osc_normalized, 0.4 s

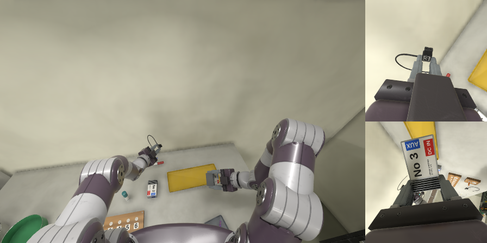R 354 -154 244, 34 69 -64, -86 -4 -50, 60. L 545 149 263, 88 -33 -34, -47 -51 -72, 21. Base. Camera 27 -2 916, 76 -1 -65, -1 -100 0

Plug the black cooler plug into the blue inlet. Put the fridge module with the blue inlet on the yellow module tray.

[0.045, 0.252, 0.093, 0.281, -0.259, 0.345, -0.05, 0.037, -0.543, -0.027, -0.086, -0.263, -0.632, 1.00, 0.000, 0.000, 0.000]
